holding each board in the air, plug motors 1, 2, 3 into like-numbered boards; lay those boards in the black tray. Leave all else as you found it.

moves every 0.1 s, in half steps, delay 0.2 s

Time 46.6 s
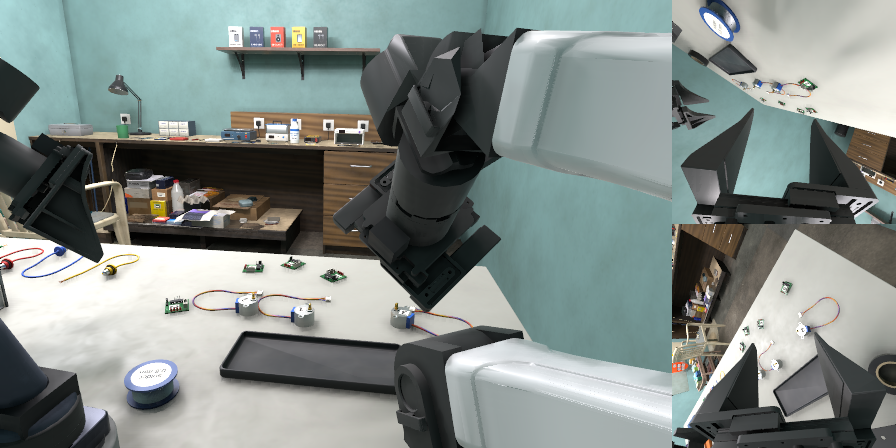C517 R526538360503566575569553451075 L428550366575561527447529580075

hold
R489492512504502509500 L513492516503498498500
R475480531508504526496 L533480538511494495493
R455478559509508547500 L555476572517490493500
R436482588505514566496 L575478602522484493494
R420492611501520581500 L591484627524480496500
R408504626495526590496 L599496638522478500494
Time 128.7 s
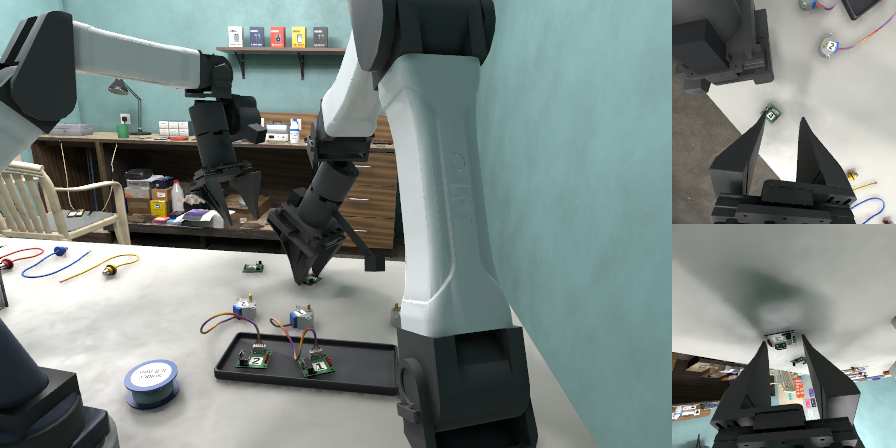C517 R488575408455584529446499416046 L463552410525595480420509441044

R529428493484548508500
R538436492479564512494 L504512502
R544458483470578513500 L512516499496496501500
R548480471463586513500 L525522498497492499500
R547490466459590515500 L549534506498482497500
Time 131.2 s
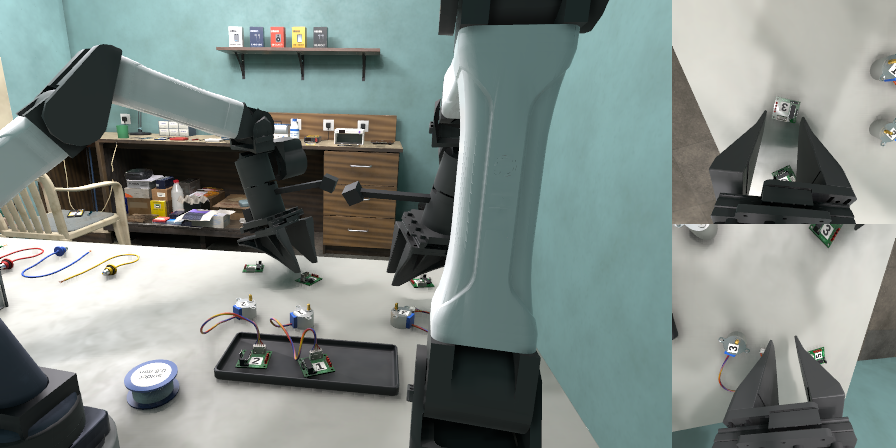C517 R523566389482595526492473596028 L489571408533593484444506418044

R532530469472564512500
R523534473475546509500
R516532477480530506500
hold
R504524485488510503500
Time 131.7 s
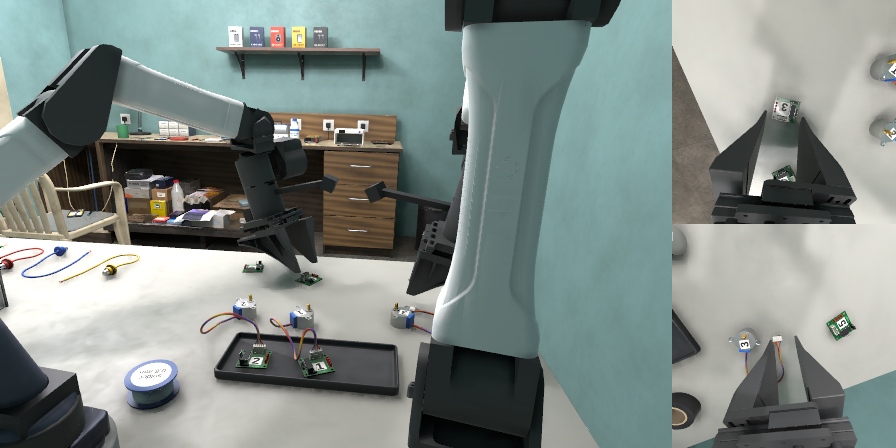C517 R529568385483597520530486594028 L489571408533593484444506418044

hold
hold
R504520488 L498522497495498503500
R506524484491504504500 L493526497494498506500
R508532480487506506500 L491532501
R511538476486508507500 L489538505
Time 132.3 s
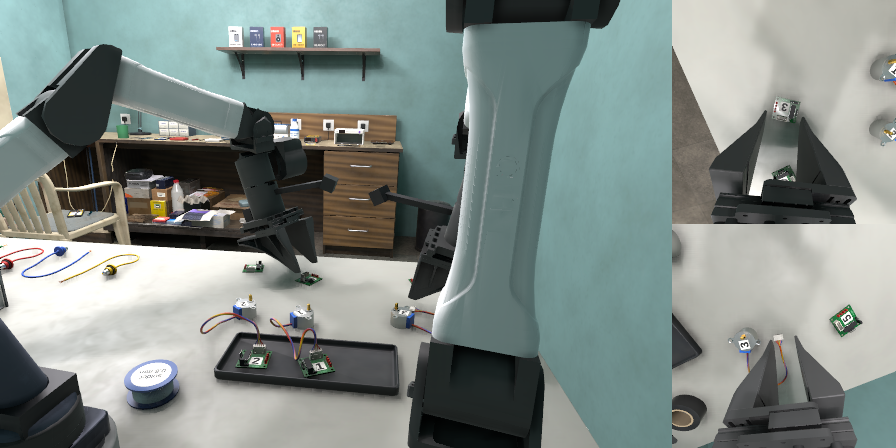C517 R529570385483597518534489593028 L489571408533593484444506418044

R505542475483506507500 L488544503493498507500
R500542478483504507500 L489548502493498507500
R494536484 L490548499493498507500
R493530490489500505500 L493544497
hold
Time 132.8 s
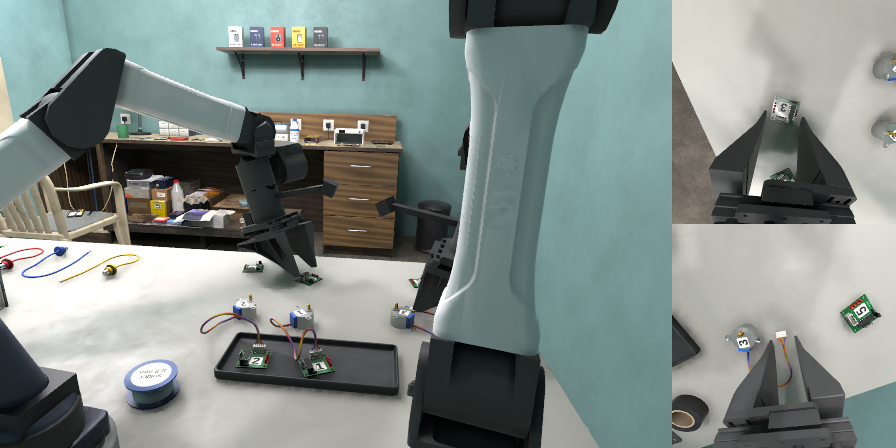C517 R531574383482597513537494593028 L489573409532593484444505417044

R494520494
hold
hold
R496518493492500503489 L493530497494500506493
hold
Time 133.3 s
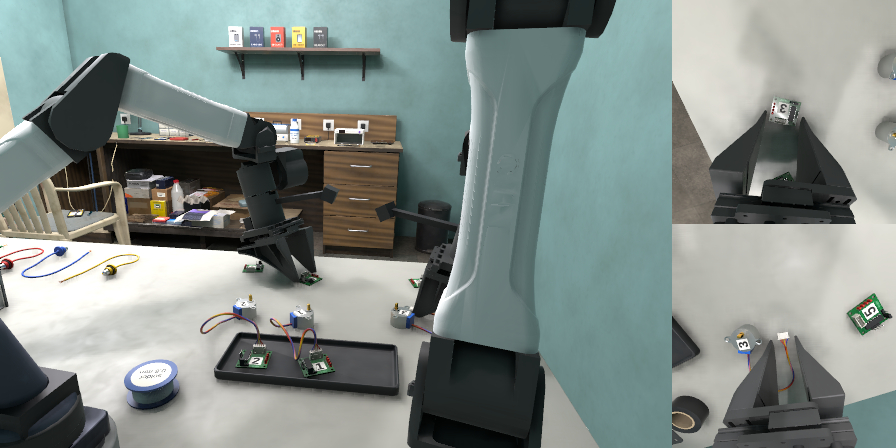C517 R530576382480597511537497593028 L488575408531593483444503417044

hold
hold
R498518497494500502497 L494526499496498505497
hold
R498518497494500502494 L494526499496498505493
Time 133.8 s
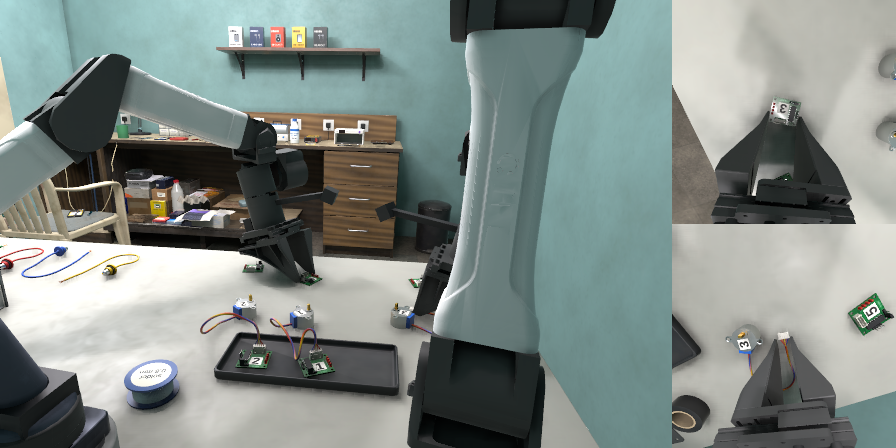C517 R530576382480597510537498593014 L488575408531593482444503417034

hold
hold
R497518495494500502504
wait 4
R497498495497500502490 L496498498497500502490
R497476495500498500500 L500468493494500499500
R489456495504488502500 L506436477489504491500
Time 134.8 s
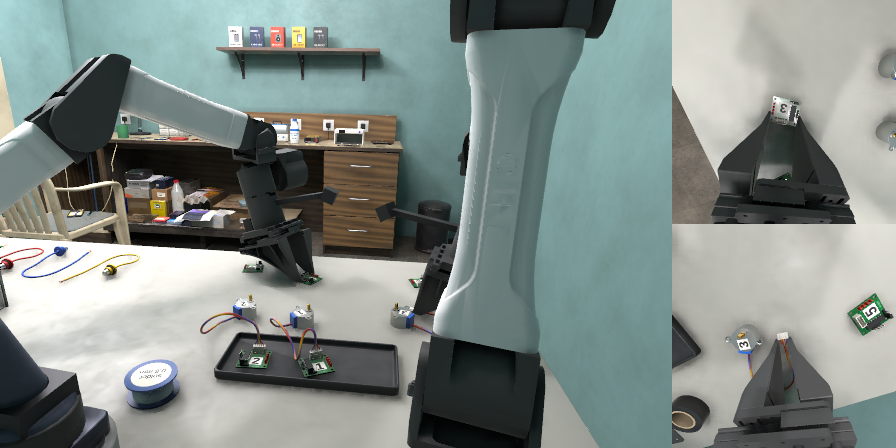C517 R530576382480597510537498593014 L488575408531593482444503417034

R483438497512476504500 L518410455478508481500
R474424505524458503500 L531410427461512470500
R469424511535440503500 L540418401445516464500
R464434512543426500500 L542428383432516459500
R463446510547416498500 L545440372426516458500
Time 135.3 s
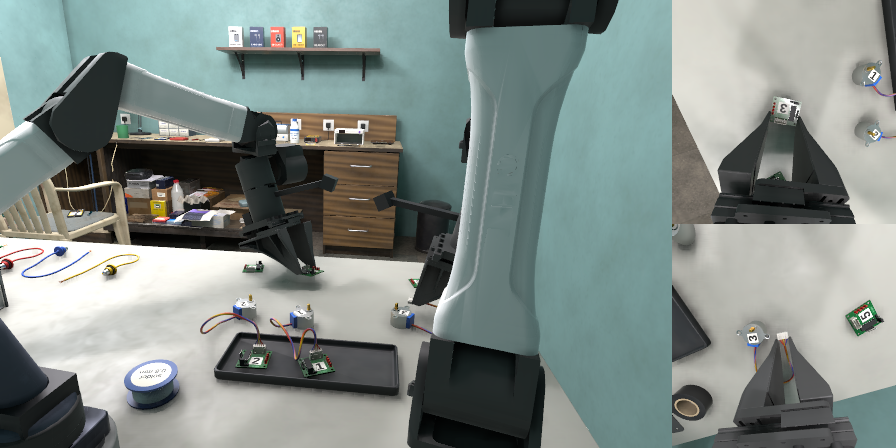C517 R529570382478597512529495596014 L490569403535590472442497418034

R464454507550412496500 L539458381431514462500
R468456509553410493500 L528478397441512469500
R469454511558410493500 L520488432460508479500
R470454513559410492500 L517492465476504485500
R469454515558410490500
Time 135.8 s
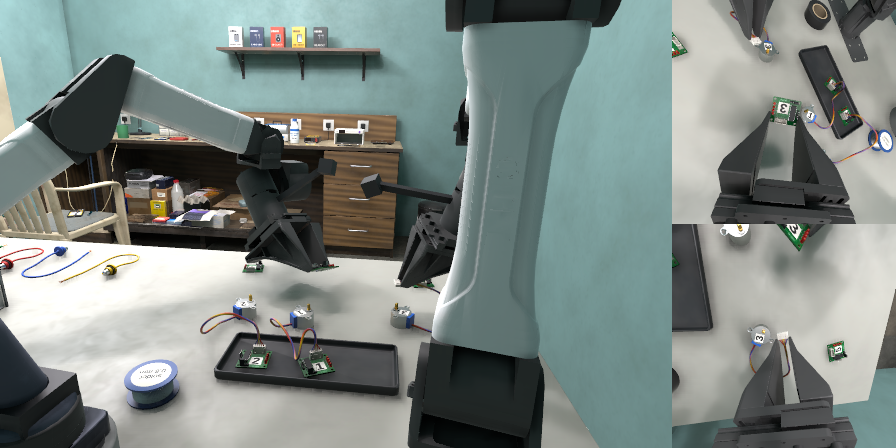C517 R523564381471593521486474596014 L495562385546567441434481427034

R469454515560410489500 L506504491
R471454517562412488500 L503510493493502497500
R471454514563412487500
R471454510563414487500
R469454508563414487500
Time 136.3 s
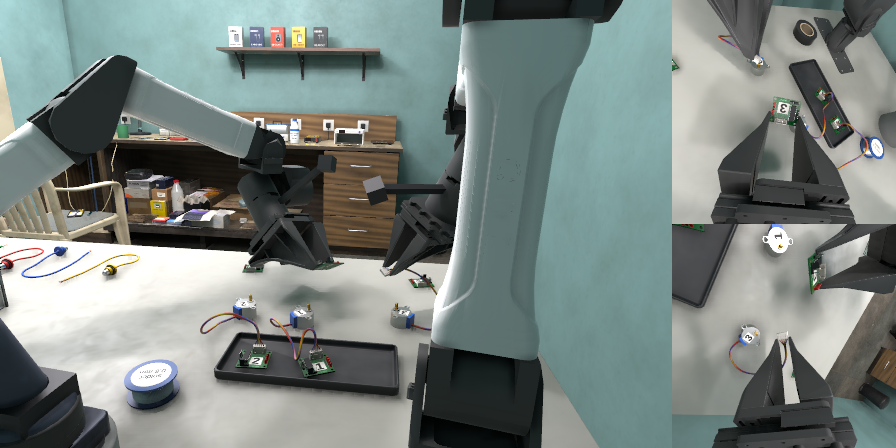C517 R519559382464588529447454572014 L497559382549561437433480429034

R468458507563416487500
R467462505565418486500
R466462506565418486500
R466462506567420485500
R464466504567420485500
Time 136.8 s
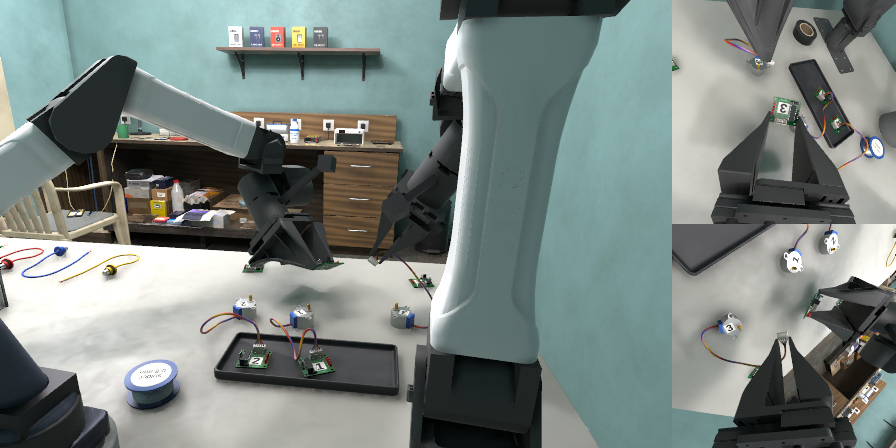C517 R513554381453580537419444520014 L497559382549561437433480429034

R466468503567422485500
R467470500568424484500
R467470500568426484500
R469470504568430484500
R468472509565436486500
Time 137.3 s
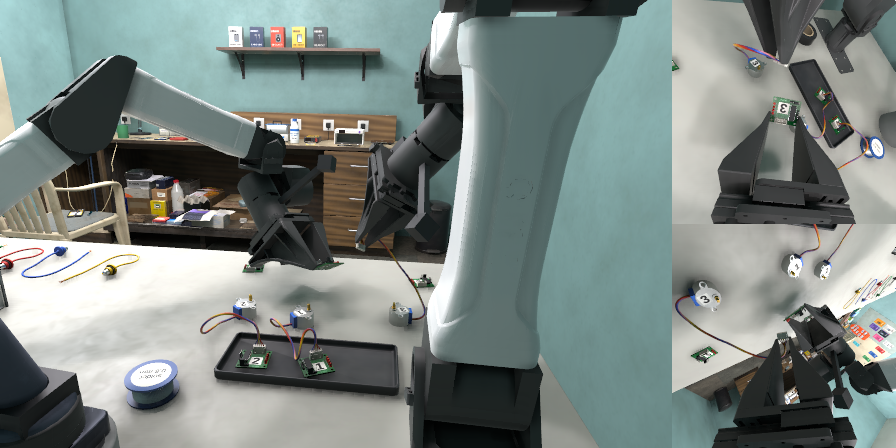C517 R508549382444572541417453471014 L497559382549561437433480429034

R467482512554448488500
R464494512542460491500
R468514509523474495500
R473526506507486496500
R482524505501494497500
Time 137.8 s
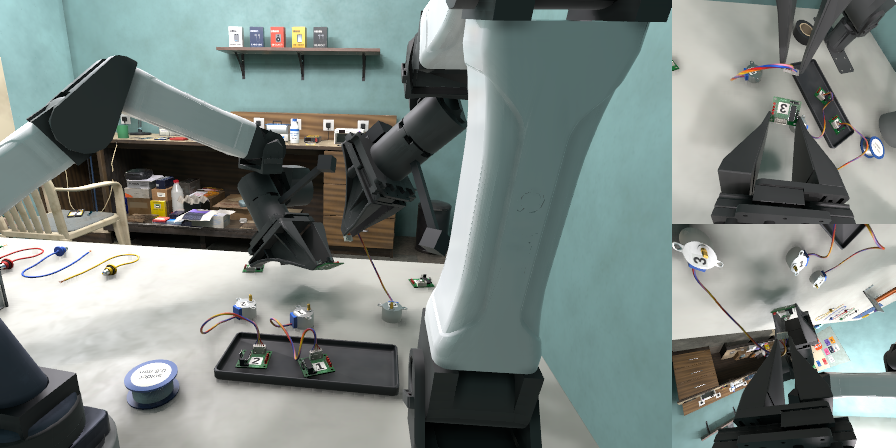C517 R503545382436565542430474434014 L497559382549561437433480429034

hold
hold
hold
R493510512499500503500
R484508520502498506500
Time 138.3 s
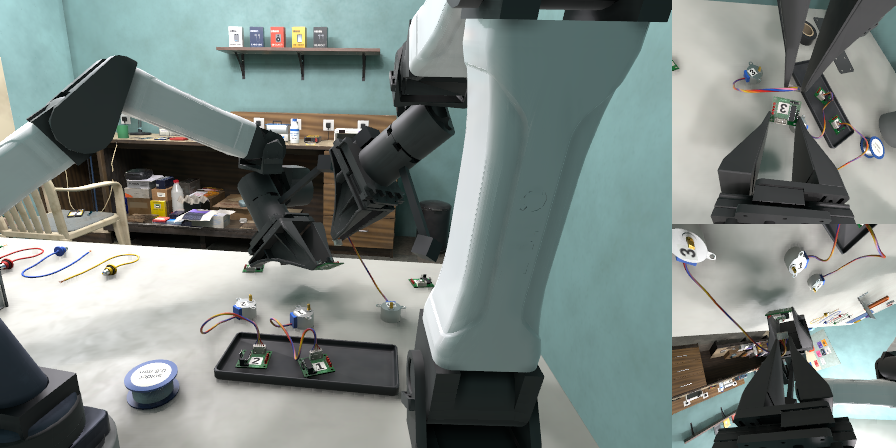C517 R499547383435564541434478428014 L497559382549561437433480429034

R476518528498498508500
R469530533497496509500
R468540528494498506500
R473546520492500503500
R479540512
